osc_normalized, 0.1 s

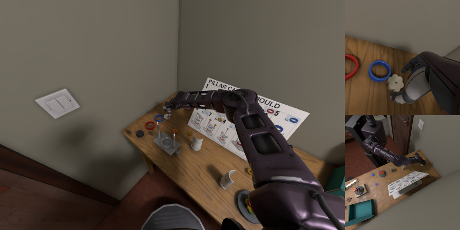R 640 -20 54, -5 18 -98, 97 26 0, 31, tips 12 9 104, 13 69 105, 5 36 62, -9 33 56, -18 33 50. Base. Camera 132 -9 571, 69 -6 -72, -9 -100 0

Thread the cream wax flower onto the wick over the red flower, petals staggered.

[0.015, -0.001, -0.015, 0.000, 0.000, 0.000, 0.23, 0.000, 0.000, 0.000, 0.000, 0.000, 0.000, 0.000, 0.000, 0.000, 0.000, 0.000, 0.000, 0.000, 0.000, 0.000, 0.000, 0.000, 0.000]
